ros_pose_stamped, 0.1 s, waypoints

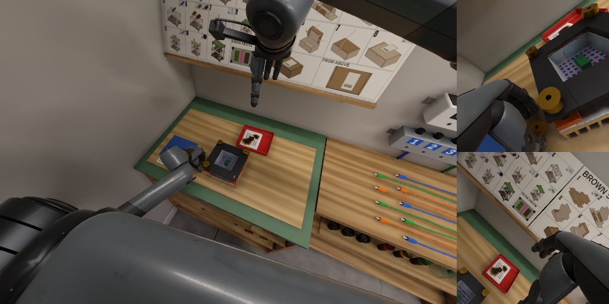R 503 48 454, 0 0 -100, 100 0 0, 96, tips 17 -13 122, 29 106 123, 6 107 125, -18 107 121. L 456 260 39, 0 -2 -100, -100 -1 0, 38, tips 17 -19 123, 26 -74 124, 6 -74 124, -13 -40 66. Base. Head 16 56. Camera 119 20 712, 54 15 -83, 28 -96 0
right_pose: {position: {x: 0.5030, y: 0.0481, z: 0.4538}, orientation: {x: 0.707, y: 0.707, z: 0.000, w: 0.000}}
right_gripper: {position: 0.0960}
right_thumb: {thumb_x: 0.0168, thumb_y: -0.0127, thumb_z: 0.1219}
right_index: {index_x: 0.0291, index_y: 0.1060, index_z: 0.1235}
right_middle: {middle_x: 0.0056, middle_y: 0.1070, middle_z: 0.1246}
right_ring: {ring_x: -0.0180, ring_y: 0.1068, ring_z: 0.1211}
left_pose: {position: {x: 0.4562, y: 0.2604, z: 0.0386}, orientation: {x: 0.709, y: -0.705, z: 0.004, w: 0.006}}
left_gripper: {position: 0.0381}
left_thumb: {thumb_x: 0.0167, thumb_y: -0.0193, thumb_z: 0.1235}
left_index: {index_x: 0.0260, index_y: -0.0739, index_z: 0.1245}
left_middle: {middle_x: 0.0056, middle_y: -0.0739, middle_z: 0.1244}
left_ring: {ring_x: -0.0131, ring_y: -0.0402, ring_z: 0.0664}
base: {forward: 0.0000, left: 0.0000, turn_left: 0.000}
head: {pan: 0.279, tilt: 0.977}

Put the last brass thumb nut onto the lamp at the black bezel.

right_pose: {position: {x: 0.5037, y: 0.0479, z: 0.4536}, orientation: {x: 0.707, y: 0.707, z: 0.000, w: 0.000}}
left_pose: {position: {x: 0.4561, y: 0.2596, z: 0.0318}, orientation: {x: 0.710, y: -0.704, z: 0.005, w: 0.008}}
left_thumb: {thumb_x: 0.0173, thumb_y: -0.0197, thumb_z: 0.1233}
left_index: {index_x: 0.0262, index_y: -0.0736, index_z: 0.1241}
left_middle: {middle_x: 0.0056, middle_y: -0.0737, middle_z: 0.1249}
left_ring: {ring_x: -0.0133, ring_y: -0.0402, ring_z: 0.0665}
head: {pan: 0.292, tilt: 0.973}
